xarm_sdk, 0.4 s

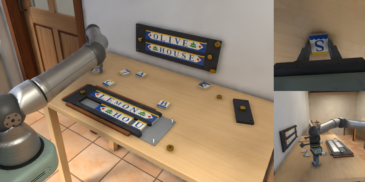R 670 246 875, 0 0 -100, 33 -94 0, 44. Base. Camera -205 -672 1512, 69 50 -53, 59 -81 0
arm.set_servo_cartesian([670.4, 246.3, 874.6, -180.0, 0.0, 19.2])
arm.set_gripper_position(339)
base.move(0.0, 0.0, 0.0)

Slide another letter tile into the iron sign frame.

arm.set_servo_cartesian([669.7, 244.4, 895.5, -180.0, 0.1, 18.7])
arm.set_gripper_position(262)
